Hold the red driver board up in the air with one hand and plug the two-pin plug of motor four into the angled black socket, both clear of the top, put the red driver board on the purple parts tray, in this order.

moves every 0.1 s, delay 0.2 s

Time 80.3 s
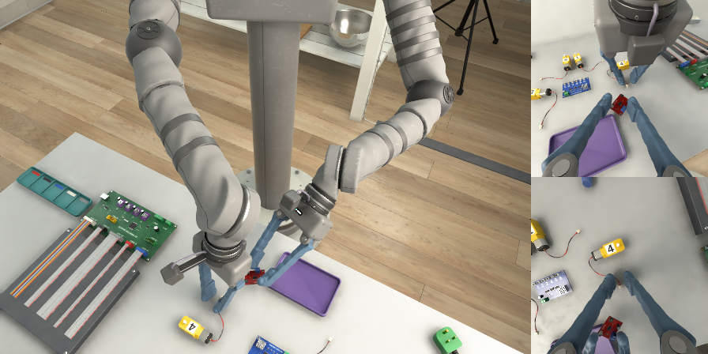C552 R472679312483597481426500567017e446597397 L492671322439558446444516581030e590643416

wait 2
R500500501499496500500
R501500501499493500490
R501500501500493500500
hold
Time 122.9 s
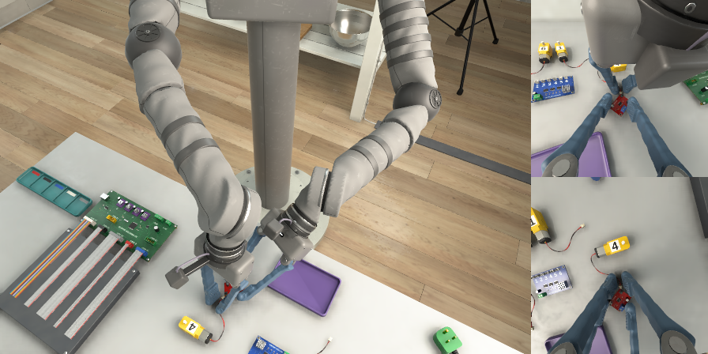C552 R473681311484597479421500561010e446599397 L482678318435560454442500582031e580640410

L500501500500500500490
L500500500500500500479
hold
hold
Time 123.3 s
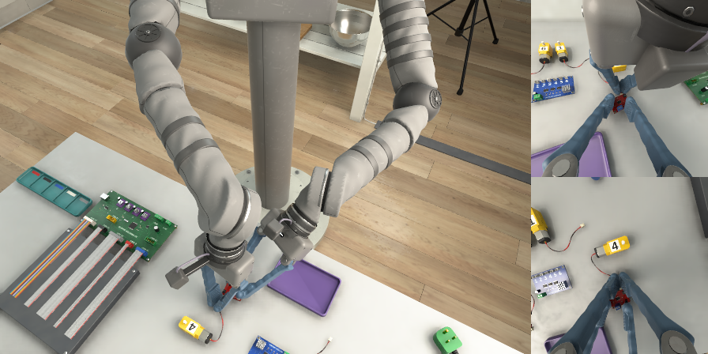C552 R473681311484597479421500561000e446599397 L482678318435560454442501582021e580640410

R500498500500500500508 L501499500500500500524
R499495500 L501498501
R495492501 L502495502
R492490502 L503492502500501500500
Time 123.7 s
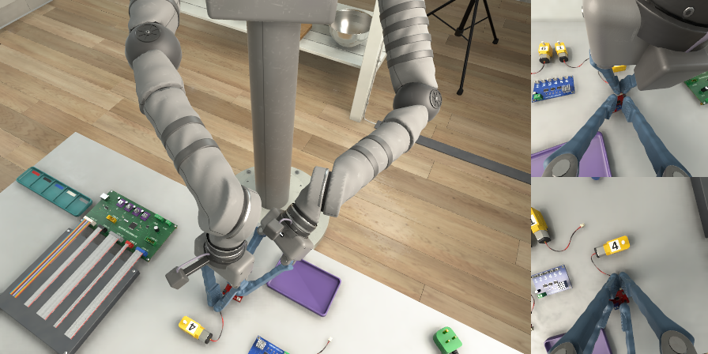C552 R473680311484597479421500561006e445598397 L482678318435561454442500582011e580640410

R490491504 L502491501500504501500
R491493504 L501490500499509503500
R493496504 L499493499498516506500
R496498502 L498495497497522508500
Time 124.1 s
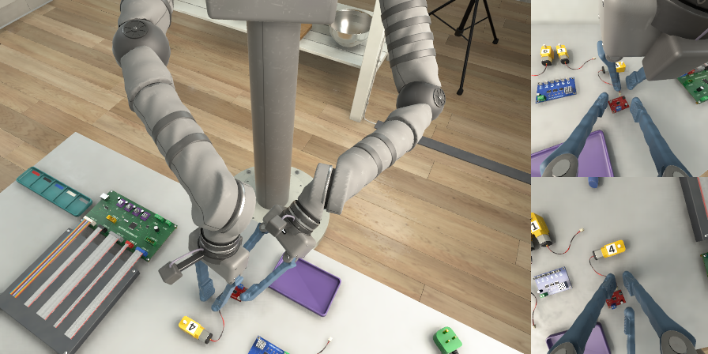C552 R470678312484597479421500561014e441597397 L483675319434560455444500583045e582639410

L498497495497525510500
L497497495497526510500
L497495496497522509500
L497495497497517507500
